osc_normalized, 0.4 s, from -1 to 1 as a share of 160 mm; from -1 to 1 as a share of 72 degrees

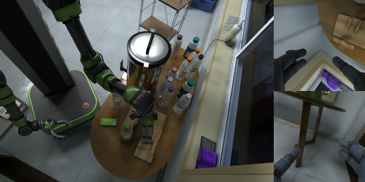R 319 -36 352, 69 70 -20, 71 -60 36, 76, tips 0 -47 145, 12 46 147, -12 46 146. L 638 361 684, 65 -14 -75, -53 62 -58, 52, tips 0 35 145, 12 -34 146, -12 -34 146. Base. Camera 717 173 1435, -38 29 -88, 46 88 9

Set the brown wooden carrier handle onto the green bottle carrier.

[0.000, 0.000, 0.000, 0.000, 0.000, 0.000, -0.21, 0.000, 0.000, 0.000, 0.000, 0.000, 0.000, 0.000, 0.000, 0.000, 0.087, 0.122, -0.142, -0.124, -0.032, 0.338, 0.17, 0.000, 0.000, 0.000, 0.000, 0.000, 0.000, 0.000, 0.000, 0.000, 0.000, 0.000, 0.000]
